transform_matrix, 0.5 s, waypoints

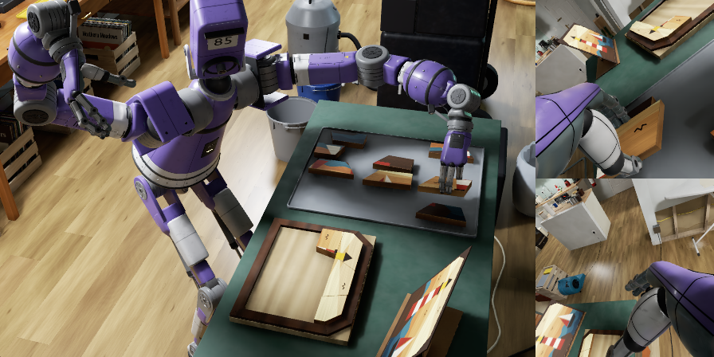R 326 -423 503, 62 53 -57, 40 -85 -35, 96, tips 15 -12 123, 21 106 124, 4 106 125, -13 107 122. L 650 308 77, 5 0 -100, -45 89 -3, 49, tips 15 -14 124, 24 -78 126, 7 -78 125, -10 -41 58. Base. Camera 1373 -984 1151, -60 54 -59, 69 72 -4
right matrix: 0.671 0.401 0.623 0.326 0.012 -0.847 0.532 -0.423 0.741 -0.350 -0.573 0.503; gripper: 0.096; thumb: 0.015 -0.012 0.123; index: 0.021 0.106 0.124; middle: 0.004 0.106 0.125; ring: -0.013 0.107 0.122
left matrix: -0.891 -0.450 0.053 0.650 -0.451 0.893 -0.003 0.308 -0.045 -0.027 -0.999 0.077; gripper: 0.049; thumb: 0.015 -0.014 0.124; index: 0.024 -0.078 0.126; middle: 0.007 -0.078 0.125; ring: -0.010 -0.041 0.058
base: 0.000 0.000 0.000

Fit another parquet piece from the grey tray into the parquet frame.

left matrix: -0.691 -0.686 0.227 0.683 -0.704 0.710 0.006 0.222 -0.165 -0.155 -0.974 0.124; gripper: 0.034; thumb: 0.016 -0.037 0.120; index: 0.023 -0.067 0.124; middle: 0.006 -0.067 0.123; ring: -0.010 -0.042 0.056
